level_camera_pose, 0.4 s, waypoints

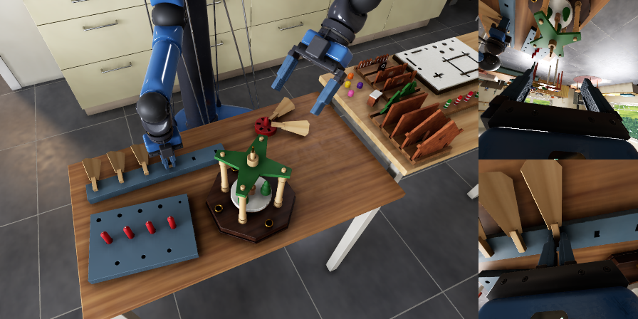R -214 752 568, 0 100 0, 92 0 38, 11. L 117 437 500, -50 72 -47, 69 0 -73, 94. Base. Camera 1512, -1 79 61, 100 1 0
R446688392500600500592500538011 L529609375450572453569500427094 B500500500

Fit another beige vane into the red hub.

R447679392500600500592500538000
